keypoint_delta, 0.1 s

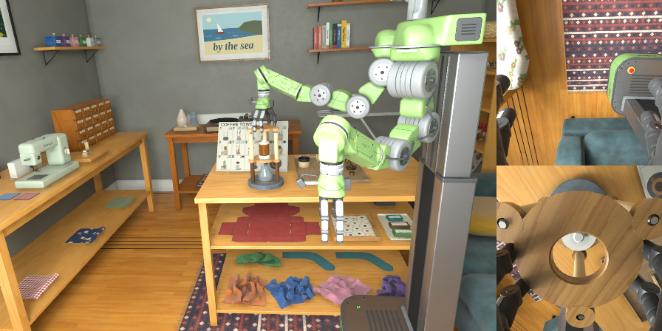R 65 378 1794, 0 100 1, 58 -1 81, 111, tips 18 -65 148, 18 63 148, -18 57 148, -18 -57 148. L 198 466 892, -1 100 0, 14 0 99, 126, tips 18 74 147, 18 -74 147, -18 -74 147, -18 74 147. Base. Camera 685, -2 31 95, 100 5 0

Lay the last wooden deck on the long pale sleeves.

R500505500508501513490501489t499532502i501449497m501460498r501540497 L500500500
